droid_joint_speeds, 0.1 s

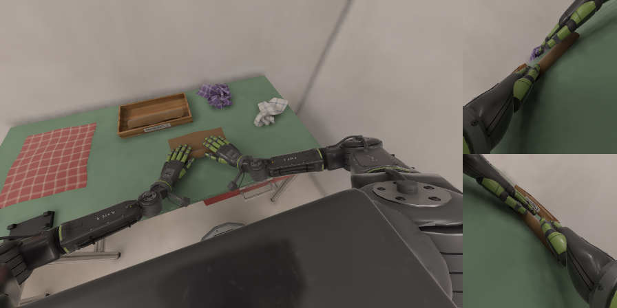R joints 41 47 -90 113 -29 -41 89, 434 -77 832, 41 23 -88, 76 45 47, 29, tips 55 104 74, 27 143 98, 4 153 102, -17 145 97, -40 123 85. L joints 41 46 -92 109 -34 -40 94, 439 79 815, 41 -23 -88, -77 44 -47, 30, tips 55 -104 75, 26 -145 96, 4 -153 102, -17 -144 97, -40 -122 85. Torso joints 479. Base. Head -18 58. Camera 87 -21 1433, 50 -16 -85, -31 -95 0

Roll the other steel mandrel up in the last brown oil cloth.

[-0.13, 0.08, 0.00, 0.22, -0.09, -0.14, -0.04, 0.70, 0.000, 0.000, 0.000, 0.000, 0.000, 0.000, 0.000, 0.000, 0.000, 0.000, 0.000, 0.000, 0.000, 0.000, 0.000, 0.00, 0.00, 0.00, 0.00, 0.00, 0.00, 0.00, 0.71, 0.000, 0.000, 0.000, 0.000, 0.000, 0.000, 0.000, 0.000, 0.000, 0.000, 0.000, 0.000, 0.000, 0.000, 0.000, 0.000, 0.000, 0.000, 0.00, 0.00, 0.00]
